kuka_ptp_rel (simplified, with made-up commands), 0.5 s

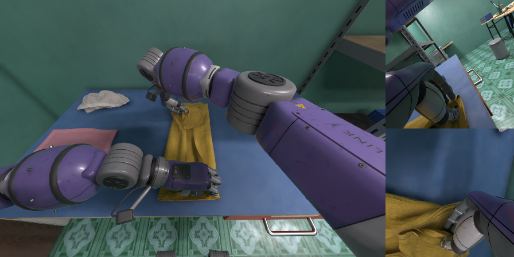R joints 118 -9 -86 49 60 -89 -8, 612 42 817, 0 -70 -71, 53 60 -60, 19, tips 15 29 125, 21 63 126, 4 63 125, -13 62 121. L joints 82 52 -76 140 66 -35 -8, 299 -36 805, 0 -41 -91, -4 91 -41, 17, tips 16 -30 124, 21 -63 125, 4 -62 125, -13 -63 122. Torso joints 301. Base. Head 0 49. Camera 197 0 1179, 66 0 -75, 0 -100 0

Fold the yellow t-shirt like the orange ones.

R: PTP_REL {A1 1.43, A2 0.03, A3 3.14, A4 1.43, A5 2.48, A6 1.34, A7 1.73}
R: GRIP(30.1)
R: SET_thumb({thumb_x -0.1, thumb_y -3.4, thumb_z -0.1})
R: SET_index({index_x 0.1, index_y 6.3, index_z -0.1})
R: SET_middle({middle_x 0.0, middle_y 6.5, middle_z 0.0})
R: SET_ring({ring_x 0.0, ring_y 7.1, ring_z 0.1})
L: PTP_REL {A1 5.28, A2 4.22, A3 1.14, A4 3.16, A5 4.78, A6 -8.58, A7 1.10}
L: GRIP(30.0)
L: SET_thumb({thumb_x -1.0, thumb_y 3.5, thumb_z -0.2})
L: SET_index({index_x 0.0, index_y -5.4, index_z 0.1})
L: SET_middle({middle_x -0.2, middle_y -6.5, middle_z 0.2})
L: SET_ring({ring_x 0.0, ring_y -6.3, ring_z 0.0})
